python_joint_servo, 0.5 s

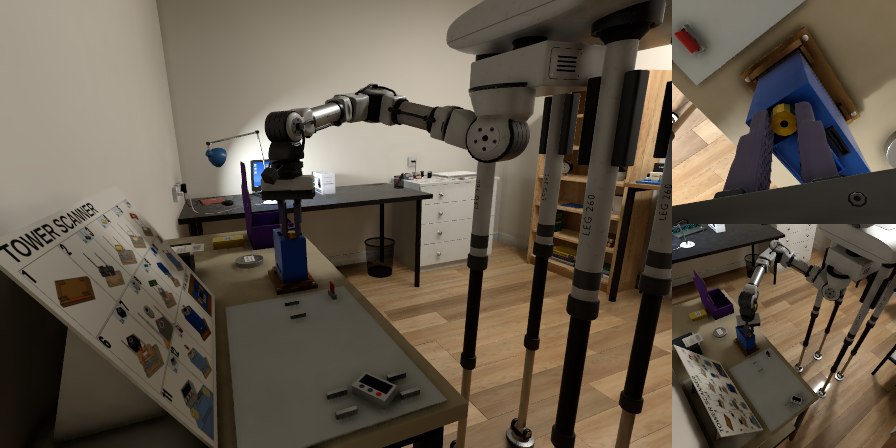R joints 70 107 -96 110 -77 79 151, 692 -129 961, 0 -1 -100, 91 -41 0, 18. Torso joints 667. Base. Camera 862 607 1160, -34 -91 -24, -93 36 -3
arm.servo_j([1.230, 1.859, -1.681, 1.919, -1.337, 1.378, 2.644])
arm.gripper.move(0.018)
torso.move(0.667)
base.move(0.000, 0.000, 0.000)

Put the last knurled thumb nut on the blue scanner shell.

arm.servo_j([1.229, 1.873, -1.694, 1.918, -1.326, 1.361, 2.824])
arm.gripper.move(0.000)
